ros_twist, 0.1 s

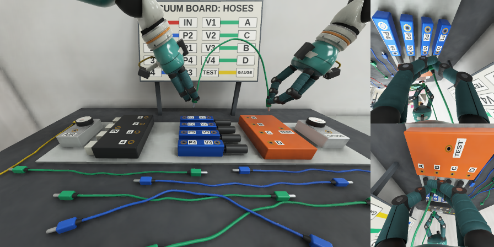R 564 -251 129, 15 45 -88, -98 -1 -18, 0, tips 0 -9 144, 12 -2 143, -12 13 147. L 563 -16 138, 25 -46 -85, 97 13 21, 0, tips 0 9 144, 12 2 143, -12 -13 146. Base. Head 0 29. Camera 199 0 247, 88 0 -48, 0 -100 0

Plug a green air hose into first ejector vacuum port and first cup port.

right_twist: {linear: {x: 0.109, y: 0.023, z: 0.012}, angular: {x: 0.60, y: -0.28, z: -0.26}}
right_gripper: {position: 0.000}
right_thumb: {thumb_x: 0.000, thumb_y: 0.000, thumb_z: 0.000}
right_index: {index_x: 0.000, index_y: 0.000, index_z: 0.000}
right_middle: {middle_x: 0.000, middle_y: 0.000, middle_z: 0.000}
left_twist: {linear: {x: 0.102, y: -0.100, z: -0.012}, angular: {x: -0.40, y: -0.25, z: 0.37}}
left_gripper: {position: 0.000}
left_thumb: {thumb_x: 0.000, thumb_y: -0.010, thumb_z: -0.004}
left_index: {index_x: 0.000, index_y: 0.000, index_z: 0.000}
left_middle: {middle_x: 0.000, middle_y: 0.012, middle_z: -0.005}
cmd_vel: {linear: {x: 0.000, y: 0.000}, angular: {z: 0.00}}
head: {pan: 0.00, tilt: 0.00}
